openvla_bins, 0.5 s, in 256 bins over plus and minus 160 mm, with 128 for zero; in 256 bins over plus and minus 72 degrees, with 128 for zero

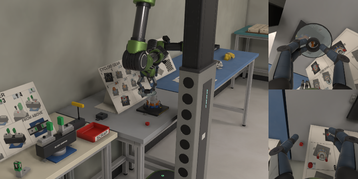R 137 -88 2336, -1 94 35, -32 32 -89, 81, tips 0 -50 145, 12 49 147, -12 48 147. L 78 1 2046, -1 94 35, -100 -3 6, 31, tips 0 25 145, 12 -24 147, -12 -22 146. Base. Camera 856, 0 -94 -35

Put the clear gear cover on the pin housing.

128 128 128 128 128 128 164 128 128 128 128 128 128 128 128 128 145 145 154 128 137 131 34 128 128 128 128 128 128 128 128 128 128 128 128
